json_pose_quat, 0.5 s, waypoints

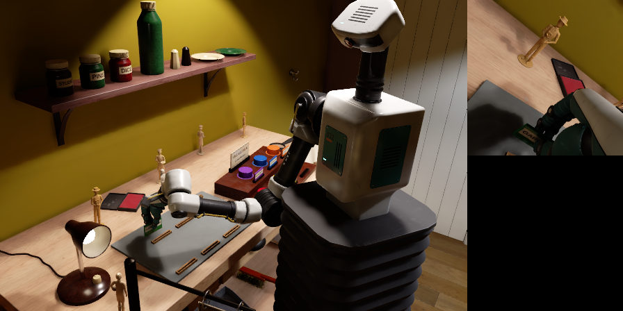R 470 -347 939, 2 -7 -100, 43 -90 7, 0, tips 15 40 124, 24 54 126, 7 54 126, -10 40 61, -21 39 55. Base. Camera 669 742 1684, -36 -83 -42, -92 39 2
{"arm": {"position": [0.470, -0.347, 0.939], "rotation": [0.035, 0.975, 0.220, 0.001], "gripper": 0.000, "thumb": [0.015, 0.040, 0.124], "index": [0.024, 0.054, 0.126], "middle": [0.007, 0.054, 0.126], "ring": [-0.010, 0.040, 0.061], "little": [-0.021, 0.039, 0.055]}, "base": [0.000, 0.000, 0.000]}

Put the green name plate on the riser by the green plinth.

{"arm": {"position": [0.463, -0.403, 1.035], "rotation": [0.043, 0.932, 0.360, -0.020], "thumb": [0.016, 0.050, 0.121], "index": [0.023, 0.049, 0.124], "middle": [0.006, 0.049, 0.123], "ring": [-0.010, 0.041, 0.057], "little": [-0.021, 0.041, 0.053]}}
